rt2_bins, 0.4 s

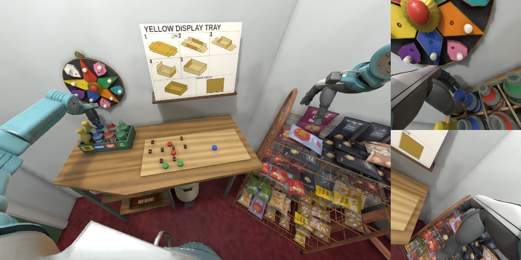R 565 -254 338, 0 0 -100, 100 0 0, 96, tips 15 -12 123, 21 106 124, 4 106 125. L 495 670 143, 4 0 -100, -72 -69 -3, 34, tips 15 -22 124, 22 -72 126, 4 -71 126. Base. Camera 123 22 594, 69 19 -70, 26 -96 0

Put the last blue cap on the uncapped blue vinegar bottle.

0 128 128 128 128 128 128 0 128 128 128 128 128 128 128 128 128 128 127 137 128 128 128 148 128 130 128 127 127 128 128 127 128 128 128 128
